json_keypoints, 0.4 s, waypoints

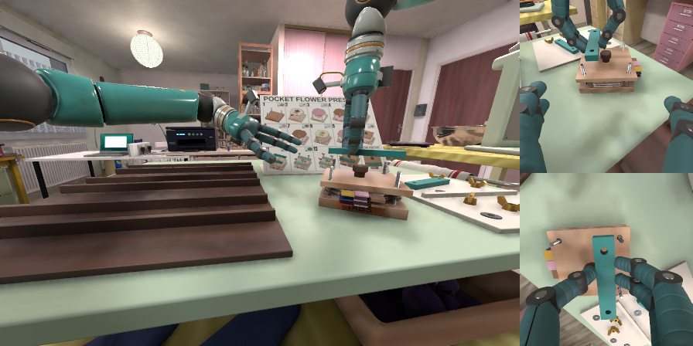R 540 -140 901, -1 0 -100, 94 -34 -1, 19, tips 0 -19 145, 12 17 146, -12 17 147. L 561 -9 888, -31 -85 -43, -93 37 -7, 126, tips 0 79 143, 12 -77 144, -12 -77 144. Base. Camera 184 9 926, 97 9 -23, 9 -100 0
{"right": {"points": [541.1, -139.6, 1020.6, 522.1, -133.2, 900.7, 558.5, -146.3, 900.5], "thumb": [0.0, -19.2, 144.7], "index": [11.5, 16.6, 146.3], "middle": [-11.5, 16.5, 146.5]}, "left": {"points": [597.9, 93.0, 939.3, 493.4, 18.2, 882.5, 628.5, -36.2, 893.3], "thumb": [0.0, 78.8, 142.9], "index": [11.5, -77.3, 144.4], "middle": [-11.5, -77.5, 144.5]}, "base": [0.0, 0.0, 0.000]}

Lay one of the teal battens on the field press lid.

{"right": {"points": [547.7, -140.9, 1018.1, 535.6, -137.0, 898.1, 558.0, -145.0, 898.0], "thumb": [0.0, -9.5, 141.3], "index": [11.5, 9.1, 143.7], "middle": [-11.5, 9.0, 143.9]}, "left": {"points": [597.9, 93.0, 939.4, 493.6, 18.2, 882.6, 628.4, -36.0, 893.4], "thumb": [0.0, 78.7, 142.9], "index": [11.5, -77.7, 144.1], "middle": [-11.5, -77.6, 144.4]}, "base": [0.0, -0.1, 0.000]}
